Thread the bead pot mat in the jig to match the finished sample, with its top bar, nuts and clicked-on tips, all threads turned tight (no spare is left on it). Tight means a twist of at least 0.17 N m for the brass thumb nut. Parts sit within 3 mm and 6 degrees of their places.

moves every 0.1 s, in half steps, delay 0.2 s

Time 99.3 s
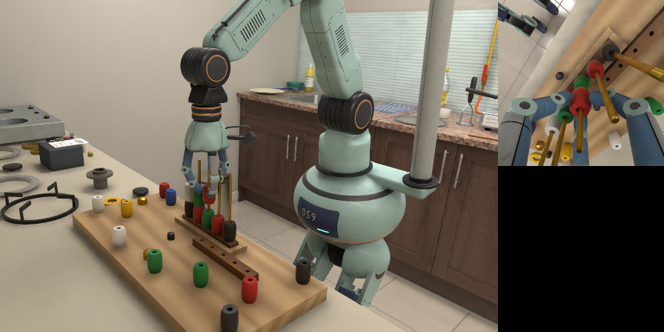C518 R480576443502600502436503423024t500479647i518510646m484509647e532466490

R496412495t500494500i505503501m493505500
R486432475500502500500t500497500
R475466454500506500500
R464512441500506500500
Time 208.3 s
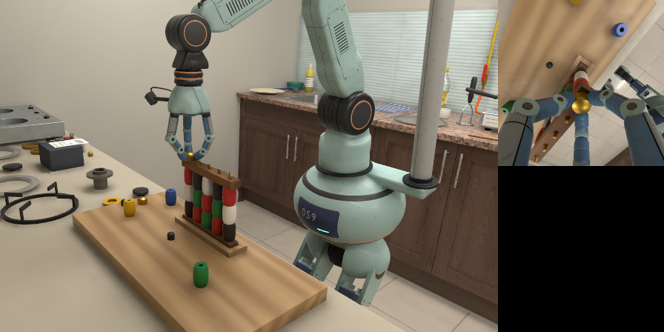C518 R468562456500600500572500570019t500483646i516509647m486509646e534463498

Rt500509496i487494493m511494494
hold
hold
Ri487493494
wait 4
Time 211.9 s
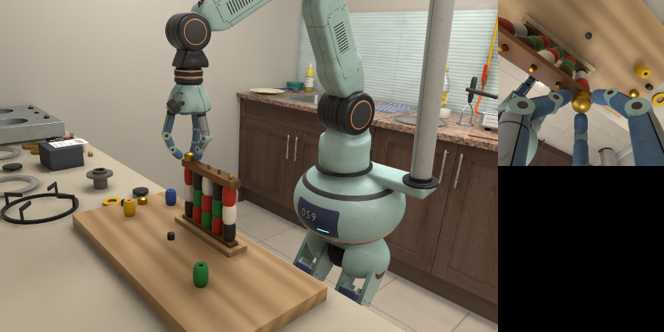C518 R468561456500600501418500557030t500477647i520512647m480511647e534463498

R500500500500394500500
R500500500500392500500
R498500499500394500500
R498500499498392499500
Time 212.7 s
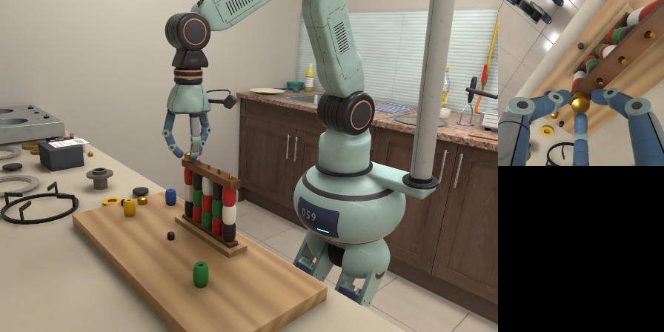C518 R468561456500600500448500414030t500477647i520512647m480511647e534463498

R500500500500394500500
R500500500500390500500
R500500500500394500500
R500500500500392500500
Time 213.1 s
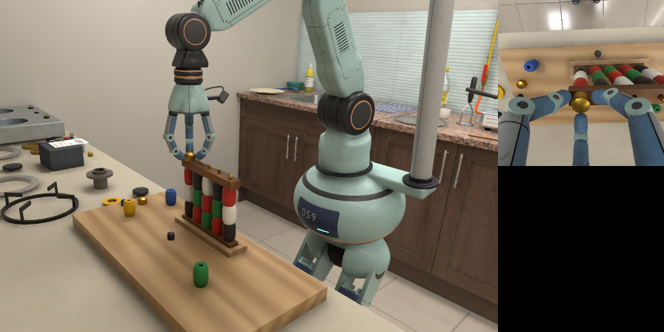C518 R468561456500600500526500404030t500477647i520512647m480511647e534463498

R500500500498392499500
R500500500498402499500
R500500500500438500500
R502500501500478500500
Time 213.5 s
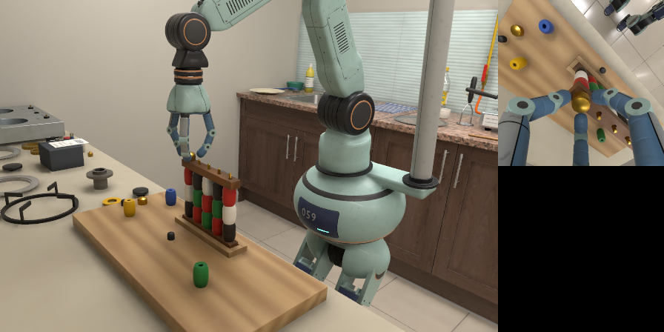C518 R468561456500600500588500452030t500477647i520512647m480511647e534463498

hold
hold
hold
hold
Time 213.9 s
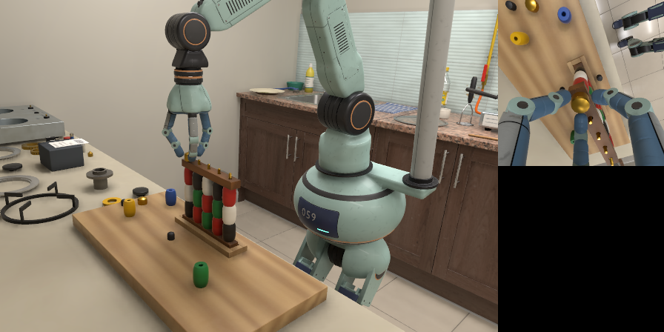C518 R468561456500600500598500479030t500477647i520512647m480511647e534463498

hold
R498502499
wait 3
R500500500500502500500t500505500i495497500m506497500
R501500498500506500500
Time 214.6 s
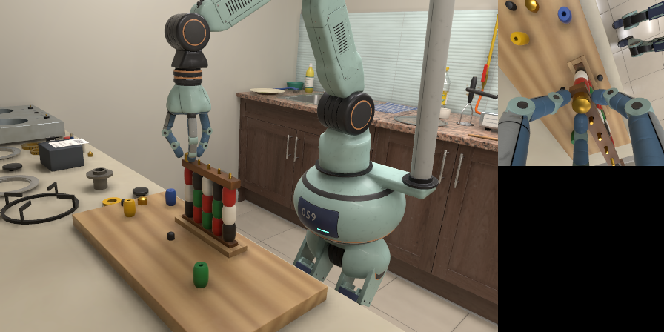C518 R468561456500600500598500479030t500477647i520512647m480511647e534463498

R501500498500512500500t500505500i495496500
R500500500500524500500t500501500i498499499m502499499
R500502500500556500500t500506497i492496496m508495496
R500502500502588501500t500511495i486493492m513491492
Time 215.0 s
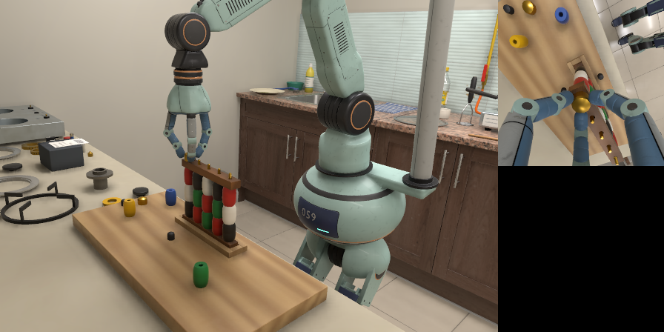C518 R468561456500600500596500472022t500481647i517509648m484509648e534463498

R500502500502604501500t500514493i482491490m517489490
R500500500500606500500
R500500500500606500500
R500500500500604500500
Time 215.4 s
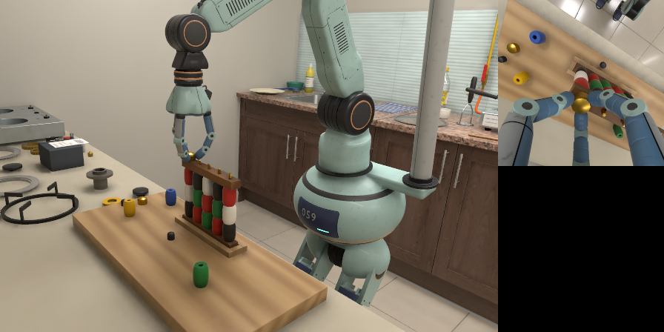C518 R468562456500600500558500419019t500482646i516509646m486508646e534463498

R501500498500604500500
R501500498500606500500
R501500498500606500500
R500498500500608500500
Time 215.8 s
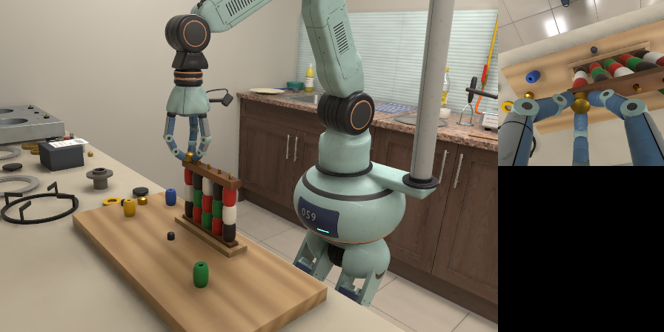C518 R468562456500600500484500401019t500482646i516509646m486508646e534463498

R500498500500606500500
R500498500500604500500
R500500500500606500500
R501500498500604500500
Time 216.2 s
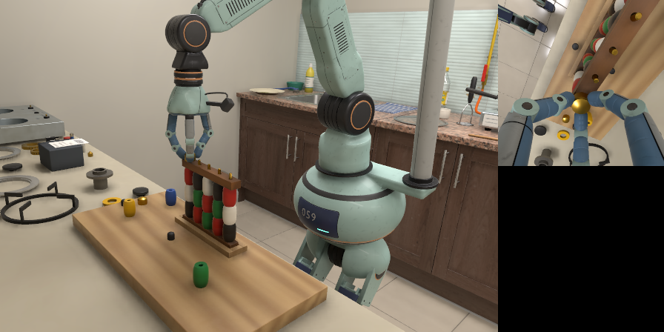C518 R468562456500600500417500444019t500482646i516509646m486508646e534463498

R501498498500606500500
R500498500502606501500
R500498500502606501500
R500498500500606500500
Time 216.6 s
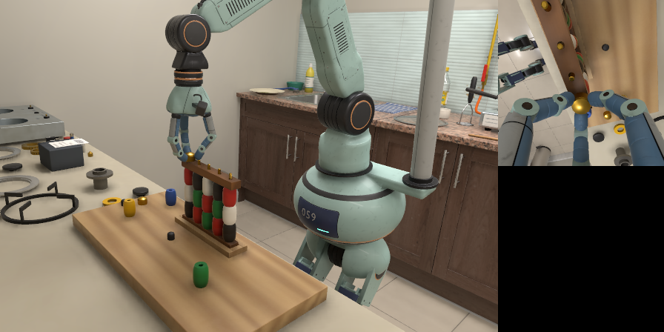C518 R468562456500600500402500519019t500482646i516509646m486508646e534463498

R500498500500606500500
R500498500500606500500
R500498500500606500500
R500498500500606500500
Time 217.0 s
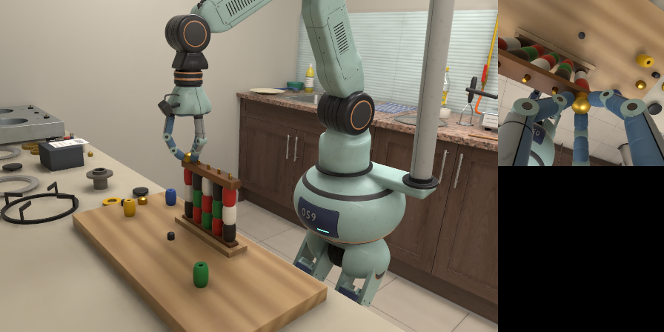C518 R468562456500600500445500584019t500482646i516509646m486508646e534463498

R500498500502606501500
R500498500502606501500
R500498500500606500500
R499498502500598500500
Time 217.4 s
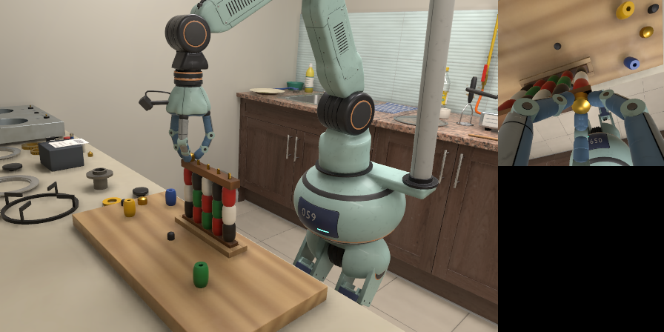C518 R468562456500600500523500597019t500482646i516509646m486508646e534463498

R499498502500564500500
hold
hold
Rm515489491
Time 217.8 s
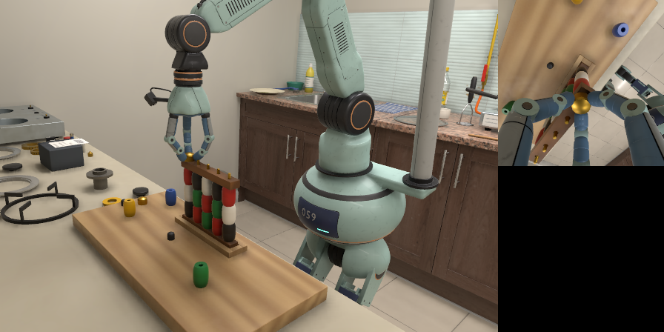C518 R468562456500600500572500570019t500482646i516509646m486509647e534463498

Rt500510496i487493494m511491494
R502498501500498500500t500503499i496498498m504497498
R502498501500490500500t500499500i501501500m499501500
R500498500500454500500t500497500i503502500m498502500
R500498500500418500500t500496500i503502500m497502500
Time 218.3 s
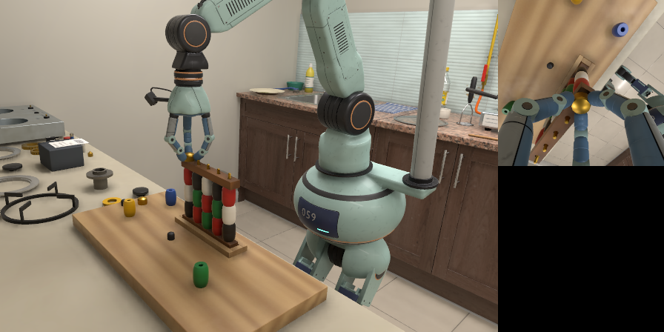C518 R468562456500600500571500571020t500481647i516509647m485509647e534463498

R500500500500402500500
R500500500500400500500t500499500
R500500500500398500500m498501500
R500500500500398500500
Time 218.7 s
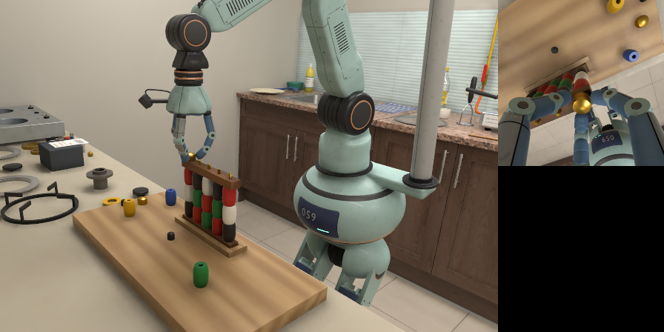C518 R468562456500600500518500598028t500478647i519511647m482511647e534463498

R500500500500398500500t500499500
R500500500498400499500
R500500500498398499500
R500500500500396500500
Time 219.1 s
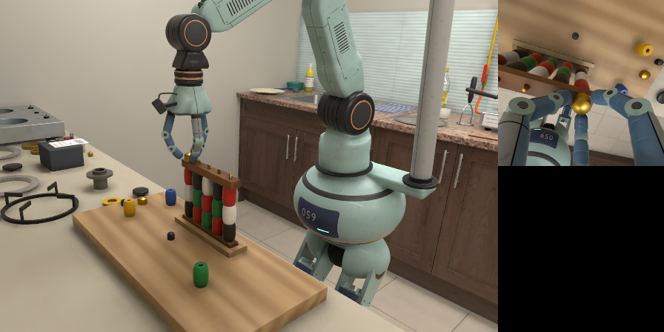C518 R468562456500600500444500583029t500477647i520512647m481512647e534463498

R500500500500398500500
R500500500500400500500
R500500500500398500500
R500500500500398500500
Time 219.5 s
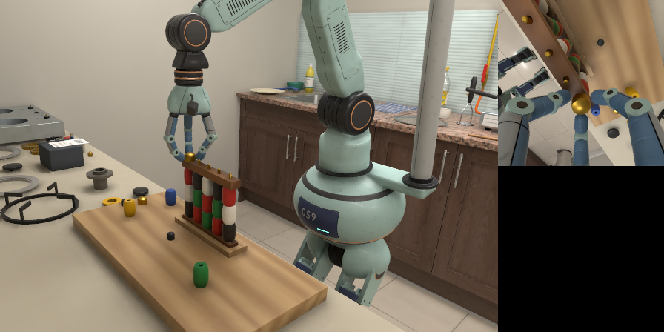C518 R468562456500600500402500521030t500477647i520512647m480512647e534463498

R500500500500398500500
R500500500500398500500
R500500500500396497500
R500500500500400497500
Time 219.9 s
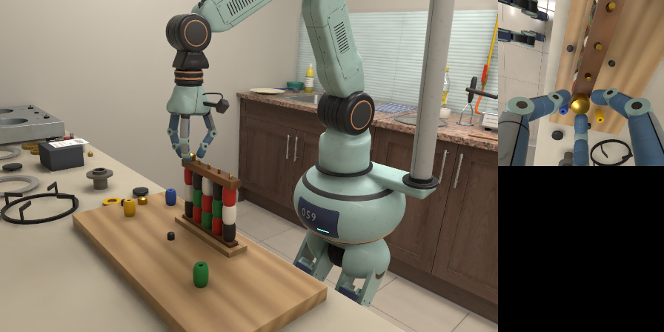C518 R468562456499600500416500446030t500477647i520512647m480512647e534463498

R500500500500400500500
R500500500499398502500
R500500500500398500500
R500500500500404500500
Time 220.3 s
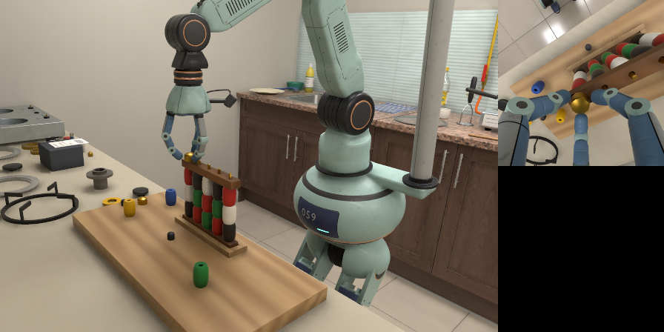C518 R468562456500600500477500403030t500477647i520512647m480512647e534463498

R500500500500442500500
R500500500
hold
hold
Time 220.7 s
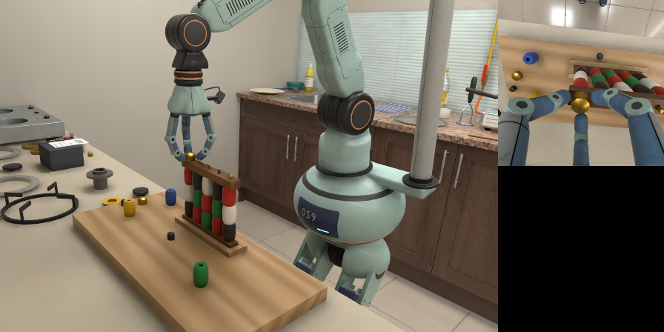C518 R468562456500600500532500405030t500477647i520512647m480512647e534463498

Rt500505500i495497500m505497500
hold
Rt500505500i495497500m505497500
R500500500500502500500t500500499m506496500
R500500500500504500500t500506497i493496496m507496496
